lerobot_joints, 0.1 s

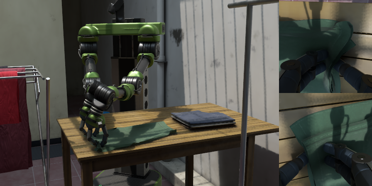R joints -33 52 51 -30 -98 -103, 656 114 822, -11 13 -98, -64 75 18, 17, tips 0 -30 146, 12 5 147, -12 5 147. L joints 2 57 42 23 -80 128, 777 221 821, -12 14 -98, 64 -75 -18, 4, tips 0 17 146, 12 -4 148, -12 -5 148. Torso joints 473. Base. Camera 2057 913 1328, -92 -35 -18, -36 93 -1
{"right_j1.pos": -32.9, "right_j2.pos": 51.9, "right_j3.pos": 51.5, "right_j4.pos": -29.9, "right_j5.pos": -97.9, "right_j6.pos": -103.1, "right_grip.pos": 14, "right_thumb_x.pos": 0.0, "right_thumb_y.pos": -29.8, "right_thumb_z.pos": 145.6, "right_index_x.pos": 11.5, "right_index_y.pos": 4.9, "right_index_z.pos": 147.4, "right_middle_x.pos": -11.5, "right_middle_y.pos": 4.6, "right_middle_z.pos": 147.5, "left_j1.pos": 1.8, "left_j2.pos": 56.5, "left_j3.pos": 42.2, "left_j4.pos": 23.0, "left_j5.pos": -80.2, "left_j6.pos": 128.3, "left_grip.pos": 3, "left_thumb_x.pos": 0.0, "left_thumb_y.pos": 16.5, "left_thumb_z.pos": 146.3, "left_index_x.pos": 11.5, "left_index_y.pos": -4.0, "left_index_z.pos": 147.9, "left_middle_x.pos": -11.5, "left_middle_y.pos": -5.2, "left_middle_z.pos": 147.9, "t1.pos": 472.9, "forward.pos": 0.0, "left.pos": 0.0, "turn_left.pos": 0.0}

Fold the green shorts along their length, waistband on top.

{"right_j1.pos": -32.7, "right_j2.pos": 52.0, "right_j3.pos": 50.3, "right_j4.pos": -29.2, "right_j5.pos": -97.4, "right_j6.pos": -102.7, "right_grip.pos": 5, "right_thumb_x.pos": 0.0, "right_thumb_y.pos": -22.8, "right_thumb_z.pos": 143.6, "right_index_x.pos": 11.5, "right_index_y.pos": -0.1, "right_index_z.pos": 144.4, "right_middle_x.pos": -11.5, "right_middle_y.pos": -1.4, "right_middle_z.pos": 144.5, "left_j1.pos": 1.8, "left_j2.pos": 56.9, "left_j3.pos": 40.8, "left_j4.pos": 22.9, "left_j5.pos": -79.7, "left_j6.pos": 128.0, "left_grip.pos": 0, "left_thumb_x.pos": 0.0, "left_thumb_y.pos": 8.5, "left_thumb_z.pos": 143.3, "left_index_x.pos": 11.5, "left_index_y.pos": 3.0, "left_index_z.pos": 144.9, "left_middle_x.pos": -11.5, "left_middle_y.pos": 1.8, "left_middle_z.pos": 144.9, "t1.pos": 472.2, "forward.pos": 0.0, "left.pos": 0.0, "turn_left.pos": 0.0}
